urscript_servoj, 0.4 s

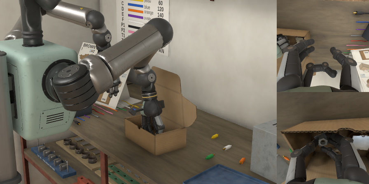R joints 112 -3 -126 89 -67 20 93, 523 -30 899, 3 -22 -98, 9 97 -21, 26, tips 0 -21 144, 23 16 148, 0 23 147, -23 -2 142. L joints 131 45 -118 125 -73 15 73, 474 213 1036, 15 -1 -99, 7 100 0, 44, tips 0 30 147, 23 -31 146, 0 -31 147, -23 23 93. Torso joints 712. Base. Camera -498 -1326 1591, 56 77 -30, 81 -59 -1
servoj([1.9597, -0.0493, -2.1959, 1.5605, -1.1616, 0.3577, 1.6149]) # right
rq_move(202) # right
set_thumb([0.000, -0.021, 0.144]) # right
set_index([0.023, 0.016, 0.148]) # right
set_middle([0.000, 0.023, 0.147]) # right
set_ring([-0.023, -0.002, 0.142]) # right
servoj([2.2822, 0.7793, -2.0626, 2.1793, -1.2697, 0.2700, 1.2784]) # left
rq_move(167) # left
set_thumb([0.000, 0.030, 0.147]) # left
set_index([0.023, -0.031, 0.146]) # left
set_middle([0.000, -0.031, 0.147]) # left
set_ring([-0.023, 0.023, 0.093]) # left
set_torso([0.712])
set_base([0.000, 0.000, 0.0000])

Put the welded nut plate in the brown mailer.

servoj([1.9174, -0.0441, -2.2187, 1.5480, -1.1401, 0.3173, 1.6088]) # right
rq_move(232) # right
set_thumb([0.000, -0.002, 0.137]) # right
set_index([0.023, 0.002, 0.142]) # right
set_middle([0.000, 0.011, 0.143]) # right
set_ring([-0.023, -0.001, 0.143]) # right
rq_move(166) # left
